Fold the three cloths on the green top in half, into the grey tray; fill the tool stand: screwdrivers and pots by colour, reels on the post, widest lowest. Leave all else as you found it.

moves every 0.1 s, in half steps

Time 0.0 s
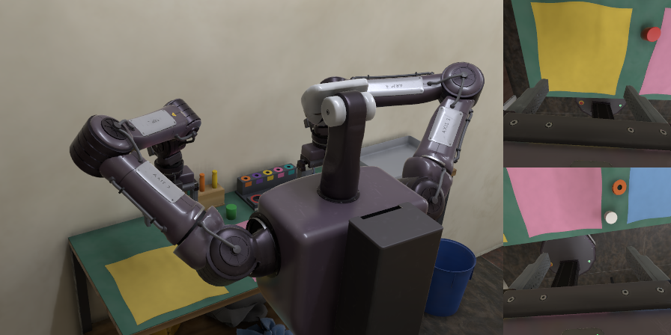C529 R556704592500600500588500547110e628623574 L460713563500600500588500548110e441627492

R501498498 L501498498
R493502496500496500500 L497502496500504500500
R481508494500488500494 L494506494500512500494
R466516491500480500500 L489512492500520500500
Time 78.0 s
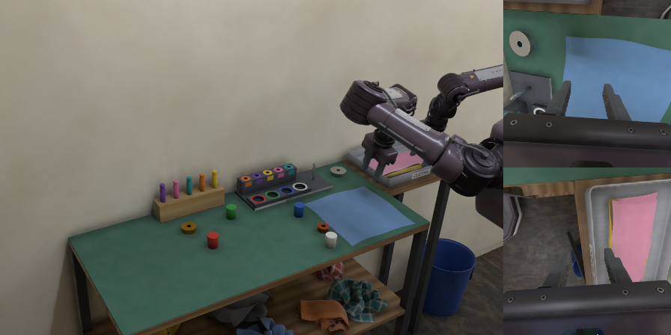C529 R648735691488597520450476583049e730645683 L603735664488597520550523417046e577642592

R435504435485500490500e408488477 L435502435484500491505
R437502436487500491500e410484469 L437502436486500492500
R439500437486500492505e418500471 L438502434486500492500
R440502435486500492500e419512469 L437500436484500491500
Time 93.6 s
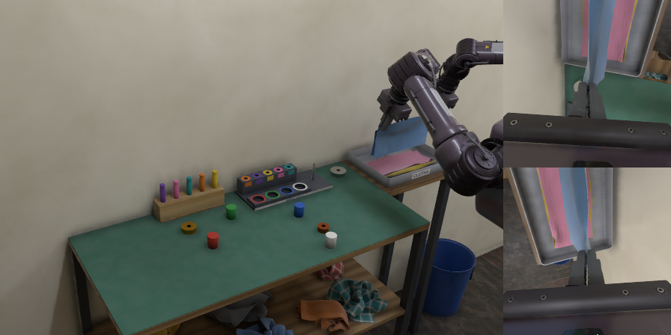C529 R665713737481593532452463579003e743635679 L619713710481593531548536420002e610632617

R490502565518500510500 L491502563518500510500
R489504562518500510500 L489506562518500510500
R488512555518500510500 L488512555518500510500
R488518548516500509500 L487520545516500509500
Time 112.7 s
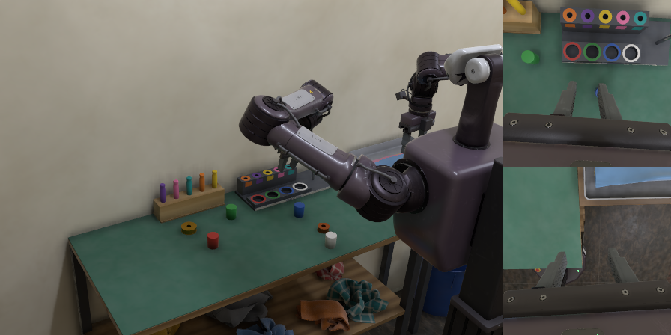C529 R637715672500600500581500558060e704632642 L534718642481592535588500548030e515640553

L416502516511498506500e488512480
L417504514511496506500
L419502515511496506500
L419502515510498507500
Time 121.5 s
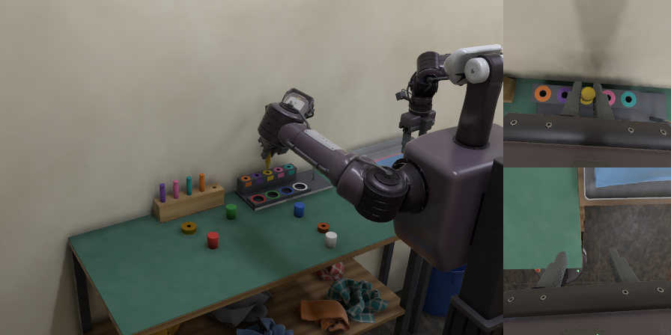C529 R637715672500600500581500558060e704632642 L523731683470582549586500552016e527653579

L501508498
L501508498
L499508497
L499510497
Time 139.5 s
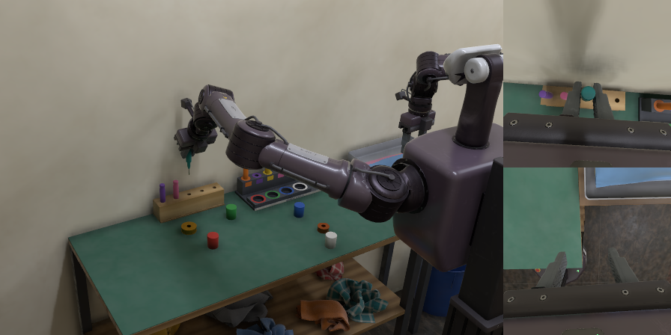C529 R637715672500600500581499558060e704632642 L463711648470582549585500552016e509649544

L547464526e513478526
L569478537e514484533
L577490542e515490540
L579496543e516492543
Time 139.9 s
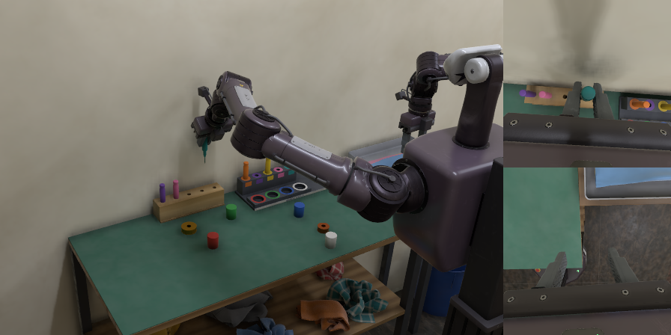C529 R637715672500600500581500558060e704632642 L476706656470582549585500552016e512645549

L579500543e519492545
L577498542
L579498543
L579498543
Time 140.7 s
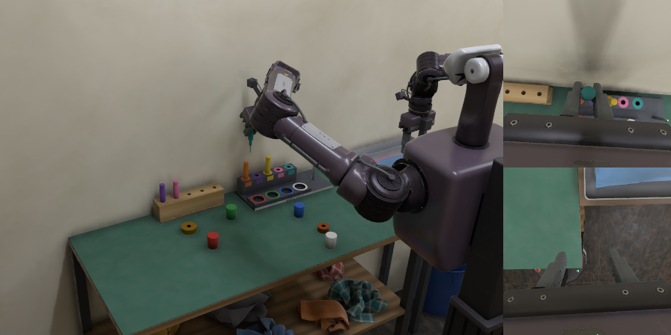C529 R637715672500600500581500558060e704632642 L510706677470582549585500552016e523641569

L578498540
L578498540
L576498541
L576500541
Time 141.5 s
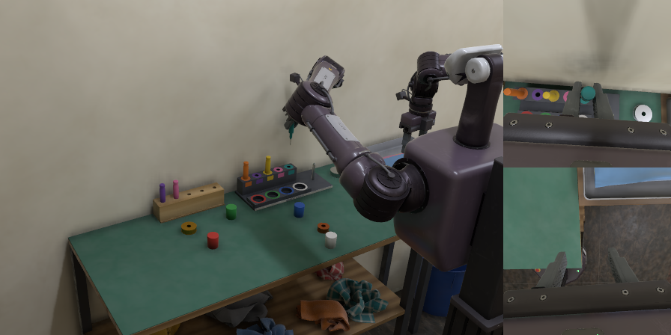C529 R637715673500600500581500558060e704632642 L541709695470582549585500552016e544644589

L499540497
L497542494
L497540496
L502538496
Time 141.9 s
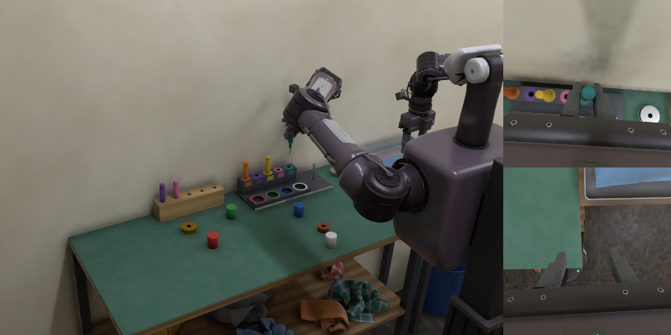C529 R637715672500600500581500558060e704632642 L541719695470582549585500552016e542649590

L502530496
L500520496
L497508496
hold
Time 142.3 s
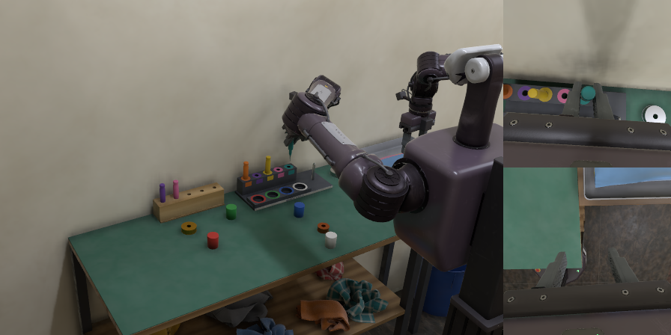C529 R637715672500600500581500558060e704632642 L541724695470582549585500552016e542651591

hold
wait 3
L498498495
hold
L497498496
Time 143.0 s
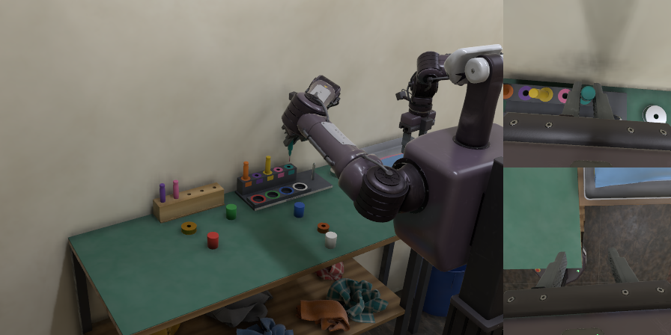C529 R637715672500600500581500558060e704632642 L541724695470582549585500552016e542651590

hold
hold
L500500496
L500504496
L500508496
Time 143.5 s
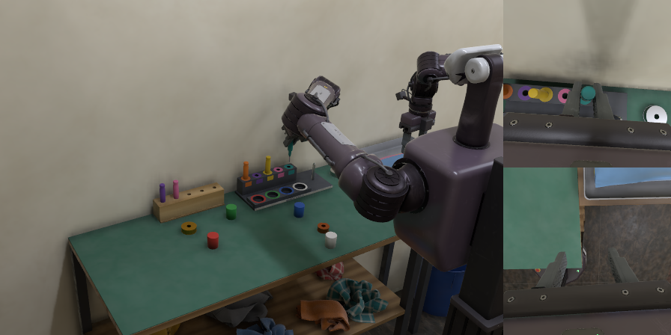C529 R637715672500600500581500558060e704632642 L541724695470582549585500552016e542652590

L498510495
L498510495
L500508496
L500508496e507502504
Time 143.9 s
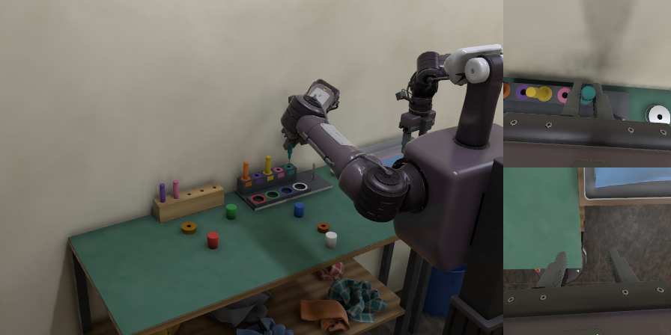C529 R637715672500600500581500558060e704632642 L541727695470582549585500552016e541653591

L500508496
L500508496
L500510496
L499510497
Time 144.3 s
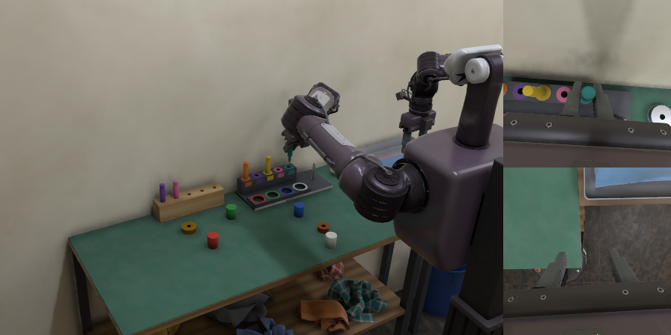C529 R637715672500600500581500558060e704632642 L541729694470582549585500552016e541653591

L499510497
L499510497
L500508496
L500508496
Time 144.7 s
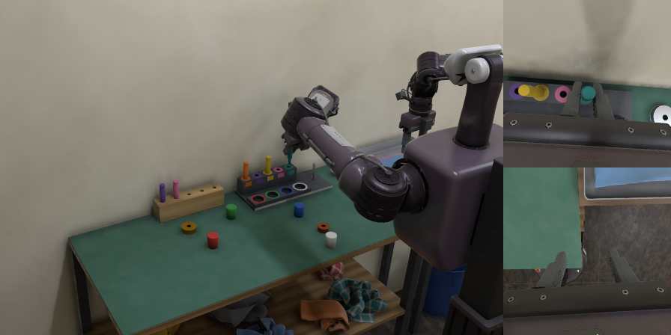C529 R637715672500600500581500558060e704632642 L541732694470582549585500552016e541654591

L497510496
L497510496
L499508497
L499508497
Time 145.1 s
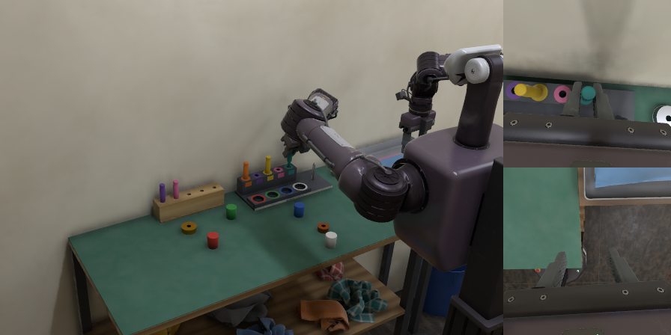C529 R637715672500600500581500558060e704632642 L541734695470582549585500552016e541656591

L500510496
L500510496
L500510496
L500510496e501518503
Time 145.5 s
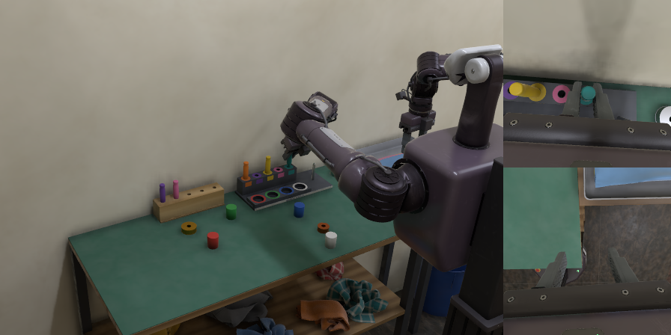C529 R637715672500600500581500558060e704632642 L541737695470582549585500552016e541657592

L500510496e502520505
L500510496e504514505
L500508496e505514507
L500506496
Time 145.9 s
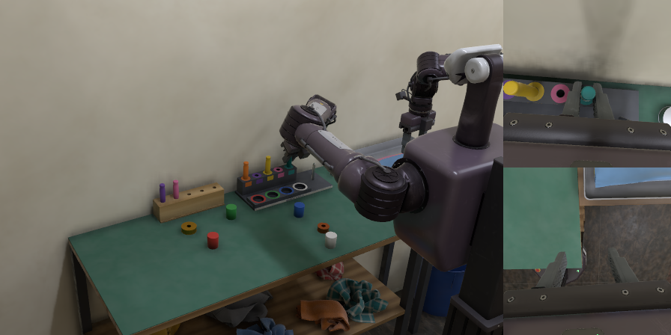C529 R637715672500600500581500558060e704632642 L541739695470582549585500552016e541660592

L500504496
hold
L500498496
hold
L500498496500500500512
hold
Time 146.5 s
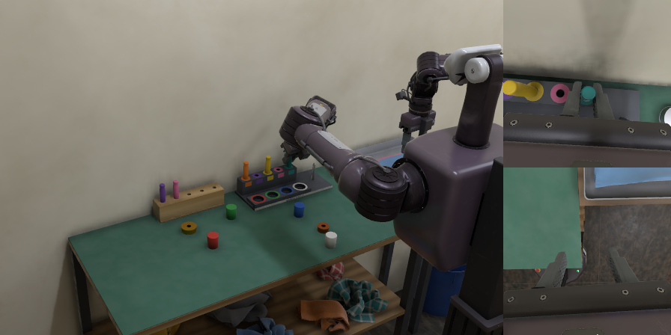C529 R637715672500600500581500558060e704632642 L541740695470582549585500552016e541661592

hold
hold
hold
hold
L503486490
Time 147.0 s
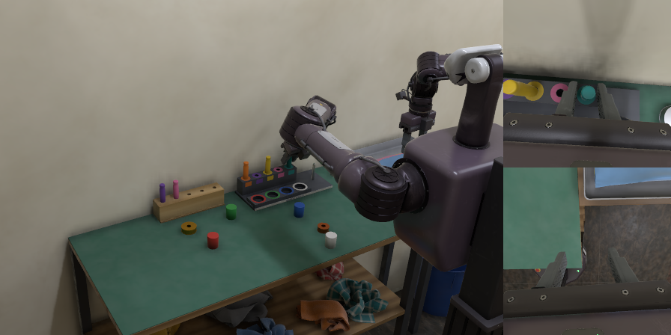C529 R637715672500600500581500558060e704632642 L541740694470582549585500552028e541661592

L507474483
L511462476
L514456471
L513454468
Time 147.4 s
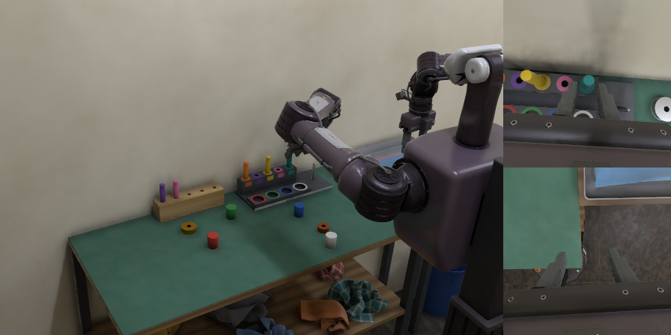C529 R637715672500600500581500558060e704632642 L544731689470582549585500552028e537656589

L507456467498502499500
L481464460e472476471
L452476451500500500500e458480459
L430488448e448492449
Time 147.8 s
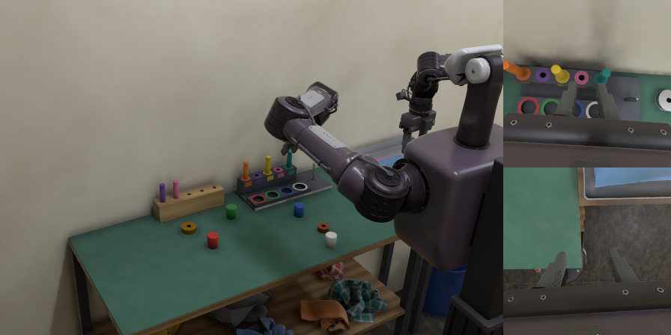C529 R637715672500600500581500558060e704632642 L538724680470582549586500551028e530650581

L422496451e451498448
L419502452e455502448
L419502452e457506445
L419500452e462504445
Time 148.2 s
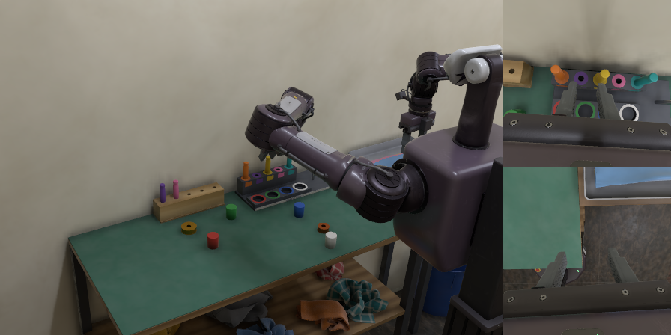C529 R637715672500600500581500558060e704632642 L522725671470582549586500551028e519650568

L420500450
L420498450
L419500452
L421500453
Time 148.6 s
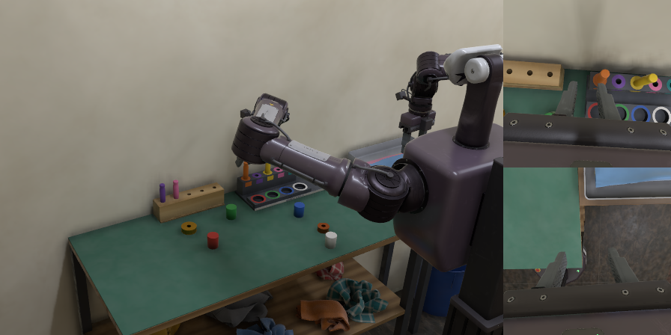C529 R637715672500600500581500558060e704632642 L504725660471582549586500551028e511652554

L421500453e483504452
L421500453e486502454
L421498453
L419498452
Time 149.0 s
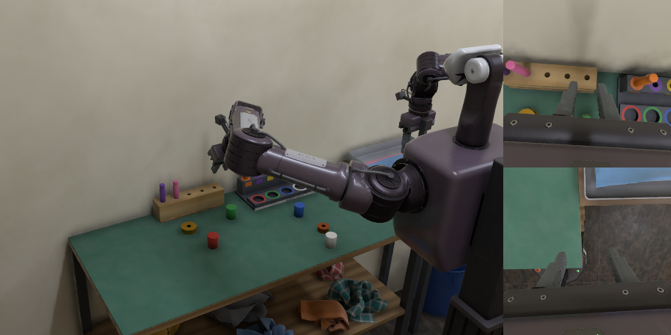C529 R637715672500600500581500558060e704632642 L484725649471582549586500551028e508653542

L419500452
L421500453
L423500453e497502476
L423506458
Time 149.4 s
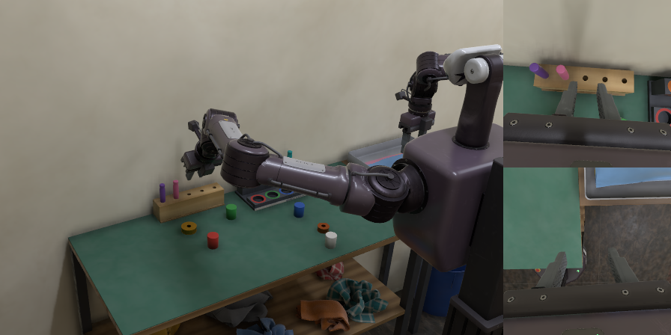C529 R637715672500600500581500558060e704632642 L465726638471582549586500551028e506656533

L429510468
L449522486
L472530505
L486532517
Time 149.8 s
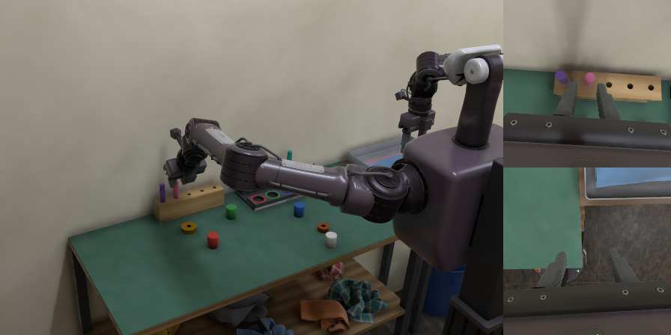C529 R636715672500600500581499558060e704632642 L455732637471582549586500551028e506658534

L489532521
L491532520
L492532519
L492524514
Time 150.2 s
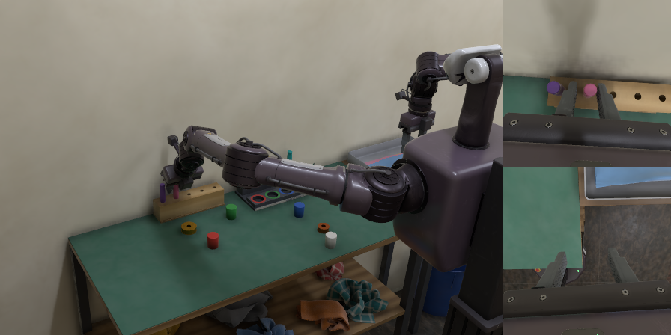C529 R637715672500600500581499558060e704632642 L452740641471582549586500551028e506661542

L495516509
L500506504
hold
hold
hold
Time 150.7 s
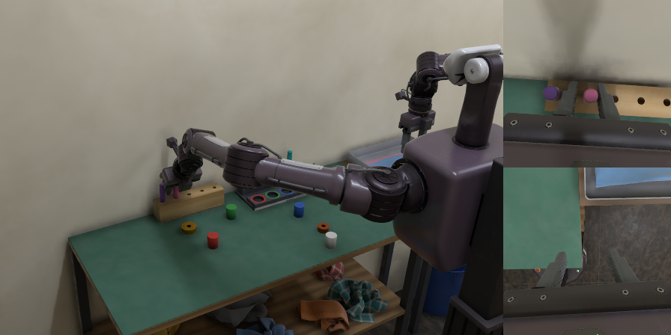C529 R637715672500600500581499558060e704632642 L452741643471582549586500551028e507663544

hold
hold
L504498500
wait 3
L503496499500500500472
hold
hold
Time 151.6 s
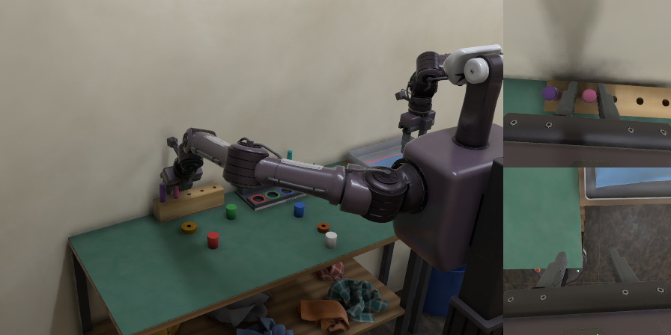C529 R637715672500600500581500558060e704632642 L452741643471582549586500552028e507663544

hold
hold
hold
hold
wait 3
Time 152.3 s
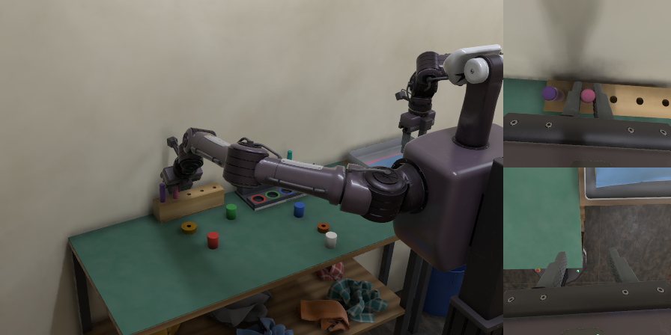C529 R637715672500600500581500558060e704632642 L452741643471582549586500551016e507663544

L504484497
L504470497
L502456496e504478502
L502448496
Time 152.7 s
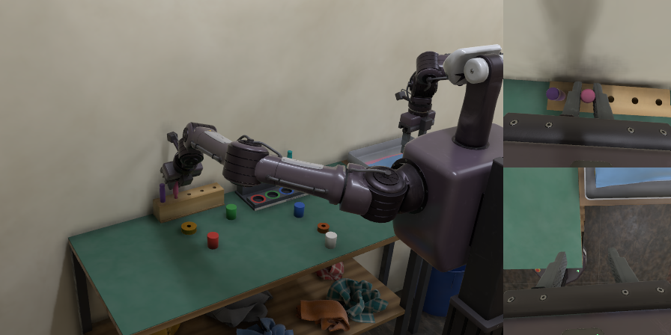C529 R637715672500600500581499558060e704632642 L452736643471582549586500551016e507660543

L504442497
L504442497
L504442497
L502444496
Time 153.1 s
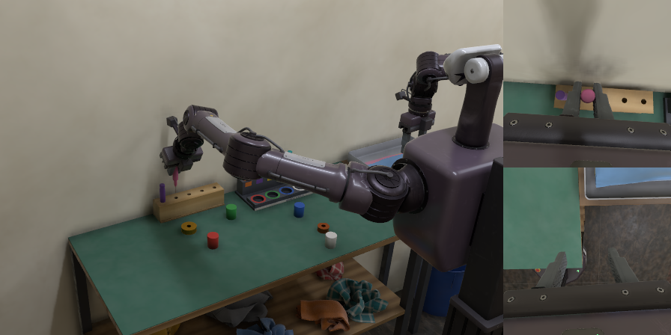C529 R637715672500600500581500558060e704632642 L452723643471582549586500551016e507655542

L504444497
L505444498
L515444506e509474512
L529450514
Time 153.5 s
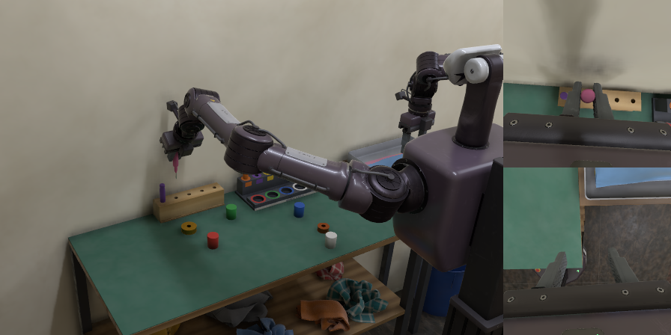C529 R637715672500600500581499558060e704632642 L453711643471582549586500552016e508650541

L552464526
L569480537
L577492542
L581498544e511490534
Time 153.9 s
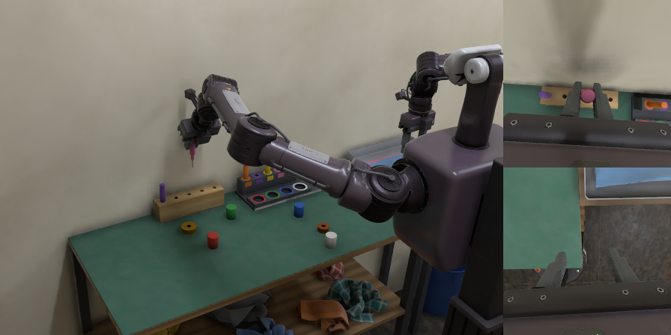C529 R637715672500600500581500558060e704632642 L467706651471582549586500552016e510648545

L579498543e514488537
L579498543e516492538
L579498543e518494542
L579498543e520496547
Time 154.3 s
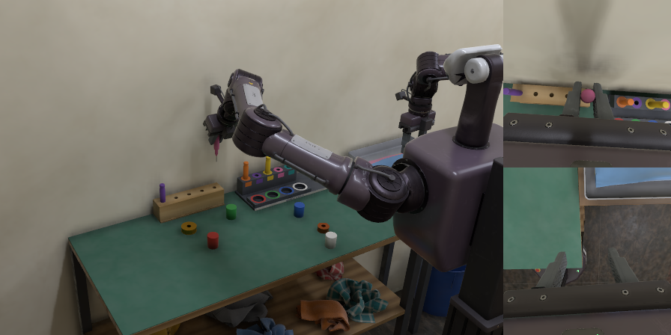C529 R637715672500600500581500558060e704632642 L484706661470582549586500552016e513645552

L579498543e523494549
L579500543e527494551
L578498540e529496552
L578498540e532498554
